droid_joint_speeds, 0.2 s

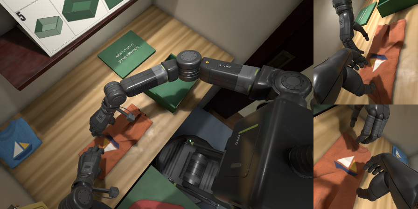R joints 70 7 -78 62 82 -54 -25, 535 97 78, 0 0 -100, 28 96 0, 52, tips 15 13 124, 21 80 125, 4 80 125, -13 81 122, -27 82 110. L joints 27 28 -5 98 63 -91 -42, 477 227 102, 5 -7 -100, -49 87 -9, 52, tips 15 -13 124, 21 -81 126, 4 -81 125, -13 -81 122, -27 -83 110. Torso joints 322. Base. Camera 296 172 857, 11 -34 -93, -89 -45 6

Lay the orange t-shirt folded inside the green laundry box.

[-0.05, 0.00, 0.01, -0.03, 0.01, 0.04, -0.12, 0.40, -0.001, -0.014, 0.000, 0.000, 0.014, 0.000, 0.000, 0.017, 0.000, 0.000, 0.014, 0.000, 0.000, 0.014, -0.005, 0.00, -0.04, -0.15, 0.04, 0.06, -0.06, -0.13, 0.40, -0.001, 0.013, 0.000, 0.000, -0.011, 0.000, 0.000, -0.011, 0.000, 0.000, -0.016, 0.000, -0.005, -0.015, 0.000, 0.000, 0.000, 0.000, 0.00]
